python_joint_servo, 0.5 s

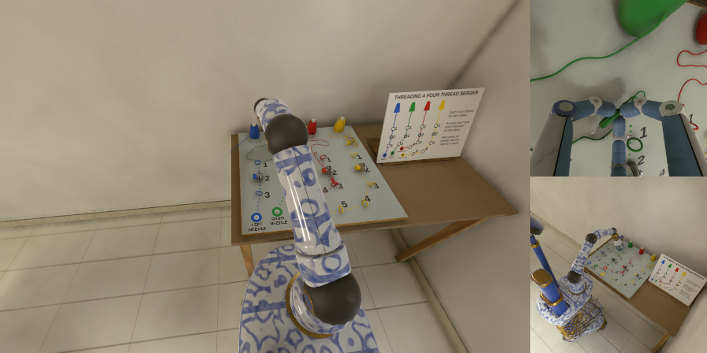R joints -13 51 -11 67 -14 57 133, 676 -9 803, 13 -34 -93, -50 -84 23, 10, tips 0 -13 132, 10 6 131, -11 7 132. Torso joints 412. Base. Head -6 51. Camera 15 143 1430, 62 -7 -78, -11 -99 0
arm.servo_j([-0.235, 0.894, -0.195, 1.170, -0.245, 1.002, 2.314])
arm.gripper.move(0.010)
arm.move_thumb(0.000, -0.013, 0.132)
arm.move_index(0.010, 0.006, 0.131)
arm.move_middle(-0.011, 0.007, 0.132)
torso.move(0.412)
base.move(0.000, 0.000, 0.000)
head.move(-0.113, 0.897)

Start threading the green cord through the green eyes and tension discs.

arm.servo_j([-0.097, 0.817, -0.063, 1.276, -0.235, 0.890, 1.923])
arm.gripper.move(0.008)
arm.move_thumb(0.000, -0.013, 0.131)
arm.move_index(0.011, 0.006, 0.131)
arm.move_middle(-0.010, 0.006, 0.131)
head.move(-0.111, 0.897)
